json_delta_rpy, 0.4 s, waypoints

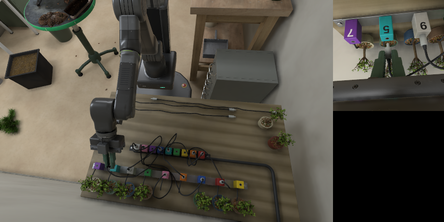R 739 -43 93, 70 0 -71, 1 100 1, 11. Base. Camera 785 221 740, -40 -11 -91, -11 99 -7

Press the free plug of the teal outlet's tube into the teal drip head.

{"arm": {"position": {"x": 0.2, "y": -0.9, "z": -14.7}, "grip": 0.00}, "base": {"forward": -0.1, "left": 0.0, "turn_left": 0.0}}
